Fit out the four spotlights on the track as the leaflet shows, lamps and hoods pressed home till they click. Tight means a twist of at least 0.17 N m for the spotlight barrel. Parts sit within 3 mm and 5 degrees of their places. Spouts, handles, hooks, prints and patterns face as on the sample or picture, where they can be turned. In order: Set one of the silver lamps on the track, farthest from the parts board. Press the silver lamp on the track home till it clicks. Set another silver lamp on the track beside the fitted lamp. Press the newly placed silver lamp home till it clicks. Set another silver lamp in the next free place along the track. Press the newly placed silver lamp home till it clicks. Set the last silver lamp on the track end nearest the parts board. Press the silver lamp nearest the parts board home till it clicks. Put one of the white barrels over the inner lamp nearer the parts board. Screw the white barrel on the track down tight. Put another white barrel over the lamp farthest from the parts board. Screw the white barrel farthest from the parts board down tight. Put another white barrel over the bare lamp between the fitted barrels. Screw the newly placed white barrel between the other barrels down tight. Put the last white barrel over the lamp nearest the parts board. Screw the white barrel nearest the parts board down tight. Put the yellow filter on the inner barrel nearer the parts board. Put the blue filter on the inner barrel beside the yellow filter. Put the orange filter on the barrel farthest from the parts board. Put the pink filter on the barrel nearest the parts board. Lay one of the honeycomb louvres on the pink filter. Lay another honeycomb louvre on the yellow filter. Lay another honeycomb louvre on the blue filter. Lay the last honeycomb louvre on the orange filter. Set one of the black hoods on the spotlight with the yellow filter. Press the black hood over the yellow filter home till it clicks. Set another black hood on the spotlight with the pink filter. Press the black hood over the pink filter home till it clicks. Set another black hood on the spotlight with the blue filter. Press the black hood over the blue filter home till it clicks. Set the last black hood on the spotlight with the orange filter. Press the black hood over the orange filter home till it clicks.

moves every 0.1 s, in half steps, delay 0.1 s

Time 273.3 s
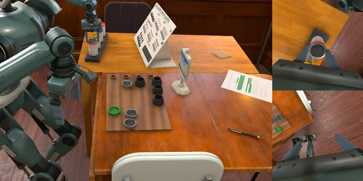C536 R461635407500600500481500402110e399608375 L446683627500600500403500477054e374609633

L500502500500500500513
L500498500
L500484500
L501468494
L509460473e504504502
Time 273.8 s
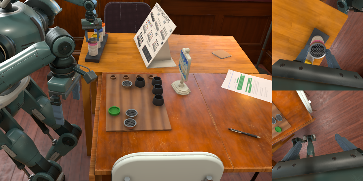C536 R461635407500600500480500402110e399608375 L446680626500600500403500477058e373609633

L521462446e523508510
L535478420498500500500e548512520
L543496403
L549510399
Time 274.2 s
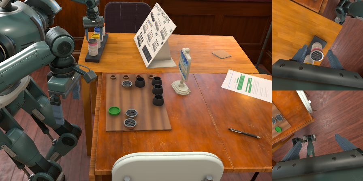C536 R461635407500600500481500402110e399608375 L452675611500600500403500477067e382611636

L550516397
L548518397
L546518397
L542518395
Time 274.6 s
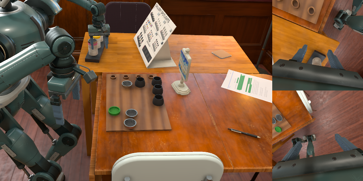C536 R461635407500600500481500402110e399608375 L463678590500600500403500477067e407616639

L540520392
L536518392
L534518392498500500500
L534518392
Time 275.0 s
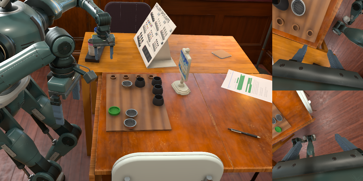C536 R461635407500600500481500402110e399608375 L470682568500600500403500477067e434624633

L536520394
L538520394e603532426
L538518396
L540516396
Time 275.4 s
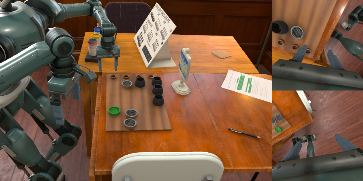C536 R461635407500600500480500402110e399608375 L478686546500600500403500477067e455632617

L542518394
L542520395
L540520396
L540518398
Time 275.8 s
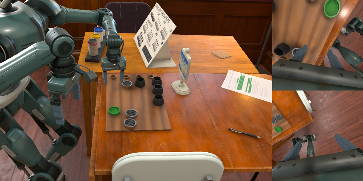C536 R461635407500600500480500402110e399608375 L487690524500600500403500477067e470637596

L540518398e539508400
L542518395
L542518395
L544518395
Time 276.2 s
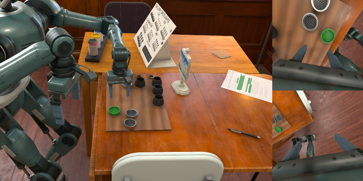C536 R461635407500600500480500402110e399608375 L496694502499600500403500477067e476639574

L544518397
L541520402
L537518408
L530514431
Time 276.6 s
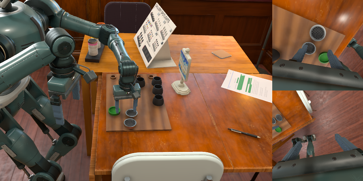C536 R461635407500600500480500402110e399608375 L504698482499600500403499477067e476640551

L521510452
L514506479
hold
L502500500
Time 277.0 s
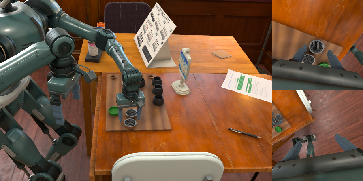C536 R461635407500600500481500402110e399608375 L507700475500600500403500477067e475640542

hold
L500502500
L502514500
L502526502500500498500
L502532502
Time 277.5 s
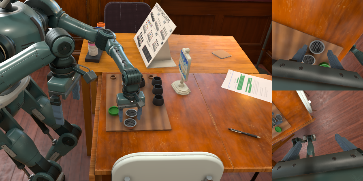C536 R461635407500600500481500402110e399608375 L507701475500600500403500477067e474641542

L502532502
L502520500
hold
hold
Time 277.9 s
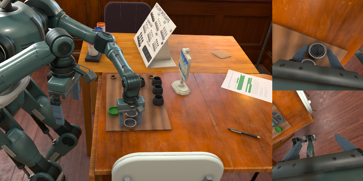C536 R461635407500600500480500402110e399608375 L507706475501600500403501477067e474643542

L500500500500500500493
hold
hold
L500500500500500500493
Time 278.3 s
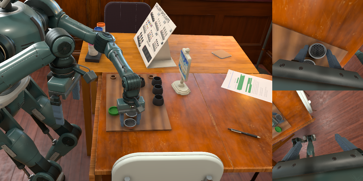C536 R461635407500600500480500402110e399608375 L507706475501600500403501477060e474643542

hold
L500500500500500500493
hold
hold
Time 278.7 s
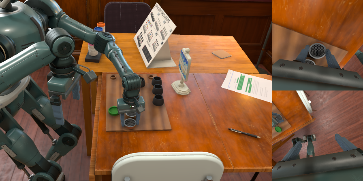C536 R461635407500600500480500402110e399608375 L507706475501600500403501477054e474643542

L498496500
L498480502502500502500
L498462504e509474505
L496442518500498502500
L488434539
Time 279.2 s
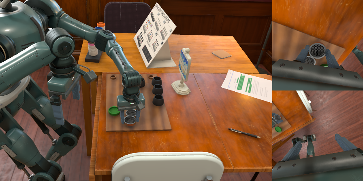C536 R461635407500600500481500402110e399608375 L507699477500600500403500476054e475639544

L479448570500494500500
L469470595500492500500
L464480610500490502500
L465484612500490502500
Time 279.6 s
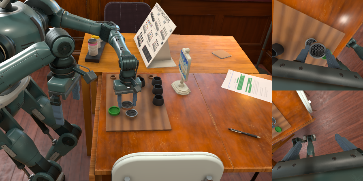C536 R461635407500600500481500402110e399608375 L501691495501600500404501472054e478638566

L464484610500490502500e485492614
L464484610500490502500e477488613
L464484610502490502500e468490608
L463484612502490502500e458490608
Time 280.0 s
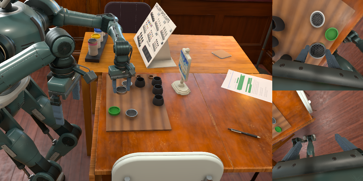C536 R461635407500600500481500402110e399608375 L494687518500600500406500465054e473636589

L463484612500492502500e450486605
L465484612500492502500e441482602
L466484610500490502500
L465484612502490500500
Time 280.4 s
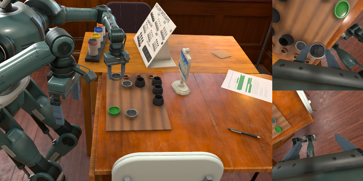C536 R461635407500600500481500402110e399608375 L486684541500600500409500459054e461632611

L464484610502490500500
L466484610500490500500
L466484610500490502500
L465482612500492502500
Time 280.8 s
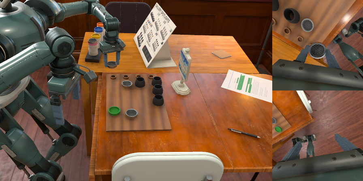C536 R461635407500600500481500402110e399608375 L479680564500600500412500452054e441627628

L465482612502492502500
L465482612502490500500
L465484612502490500500
L464484610500490500500
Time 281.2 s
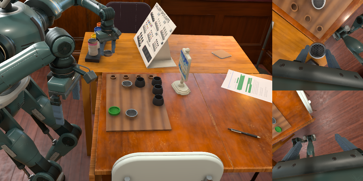C536 R461635407500600500480500402110e399608375 L471677587500600500415500447054e417619638

L466482612500490500500e389470511
L465482612500490500500e400478500
L465486612502490500500
L463490612502492502500
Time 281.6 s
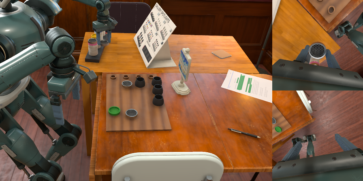C536 R461635407500600500480500402110e399608375 L463673610500600500420500441054e395613639

L465494612502492502500
L464500610502490500500e443492487
L466506608502490500500
L467508600500492500500
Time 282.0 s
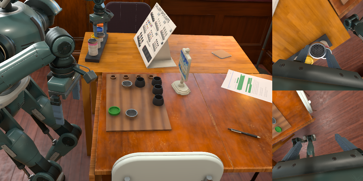C536 R461635407500600500481500402110e399608375 L456673633500600500424500436054e382611636

L473510579500494502500
L483506552502496500500
L492504525
hold
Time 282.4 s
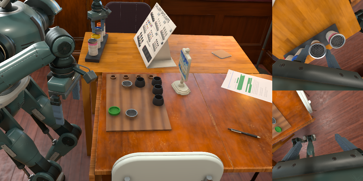C536 R461635407500600500481500402110e399608375 L452674645500600500426500433054e379610635

hold
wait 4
L502500500
hold
hold
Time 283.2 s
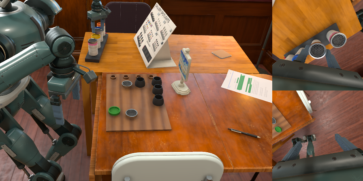C536 R461635407500600500481500402110e399608375 L452674645500600500426500433054e379610635

hold
L493502507500498500500
L486506517
L480510524
L480514522
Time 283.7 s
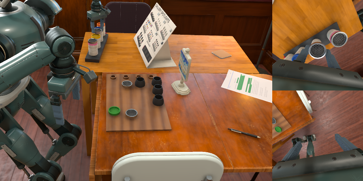C536 R461635407500600500481500402110e399608375 L450675647500600500426500433054e377609635

L485516515500498500500
L493514511
L496516504
L498518500
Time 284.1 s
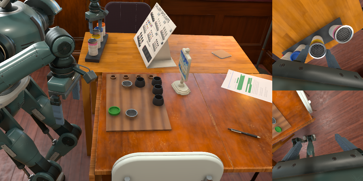C536 R461635407500600500481500402110e399608375 L448678650500600500427500432054e376609634

L500518500e502510502
L500516500
L500512500
L500510500
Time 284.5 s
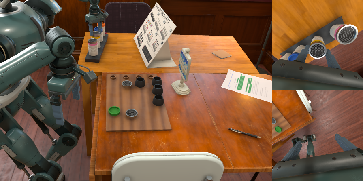C536 R461635407500600500480500402110e399608375 L448682650500600500427500432054e377611635

hold
hold
L500502500
hold
L500502500498500500513
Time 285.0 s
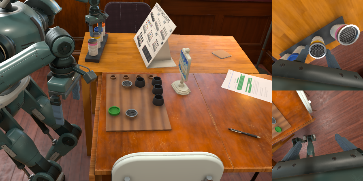C536 R461635407500600500481500402110e399608375 L448683650500600500427500432054e377611635

L500500500
L502490498
L504472496
L508462477
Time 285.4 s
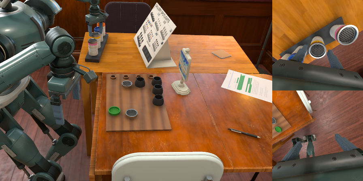C536 R461635407500600500480500402110e399608375 L448680650500600499427500432067e377610634

L521462446
L532472417
L539488400
L542500392e544510514
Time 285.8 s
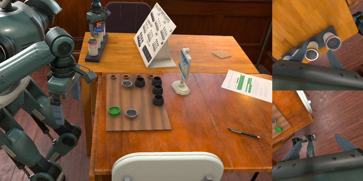C536 R461635407500600500480500402110e399608375 L454674634500600500427500432067e380609635

L542504392e556514515
L542506392e564516516
L542508392e576518515
L542512392
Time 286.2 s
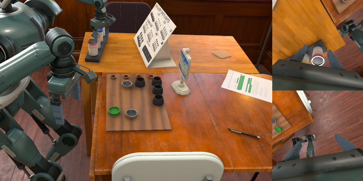C536 R461635407500600500481500402110e399608375 L462676612500600501427500432067e393613639

L540518392
L540520392
L540520392498500498500
L542520392
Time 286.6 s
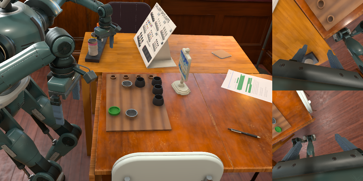C536 R461635407500600500480500402110e399608375 L471680589500600501427500432067e415619638

L540520394
L540522394
L540524394e611534447
L540522394
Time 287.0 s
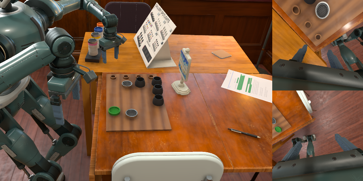C536 R461635407500600500480500402110e399608375 L479684567500600501427500432067e439627630

L542520392498500500500
L540522392
L540522394
L540522394
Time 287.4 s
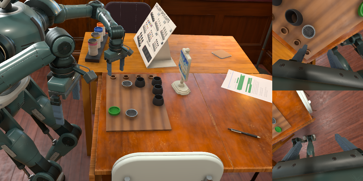C536 R461635407500600500481500402110e399608375 L488689545500600500427500432067e459633613

L540522394
L540522394
L540520394
L540520394e542510395
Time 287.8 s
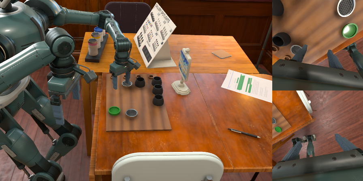C536 R461635407500600500481500402110e399608375 L497693523499600500427500432067e471639593

L540522394e536504392
L540520398e526506393
L539520402
L532516417
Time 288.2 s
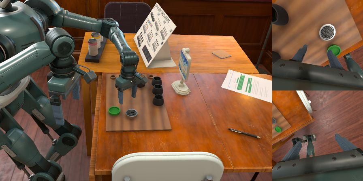C536 R461635407500600500480500402110e399608375 L505698501499600500427500432067e477640570

L524514437
L517508464
L509504485
hold
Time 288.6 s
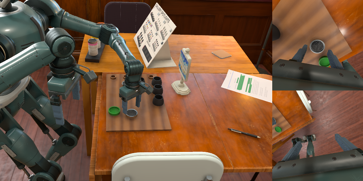C536 R461635407500600500481500402110e399608375 L508700492500600500427500432067e477641559

hold
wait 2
L500514502
L500528502
L500534502502500500500
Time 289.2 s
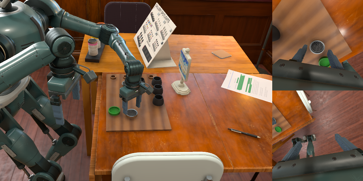C536 R461635407500600500481500402110e399608375 L508702492500600500427500432067e476642560

L500530500
L498520500
hold
hold
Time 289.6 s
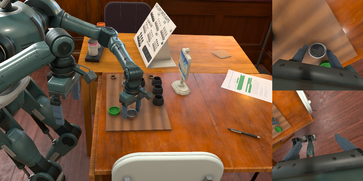C536 R461635407500600500480500402110e399608375 L508707492500600501427500432067e476644559

hold
hold
L502500500500500500493
hold
L500500500
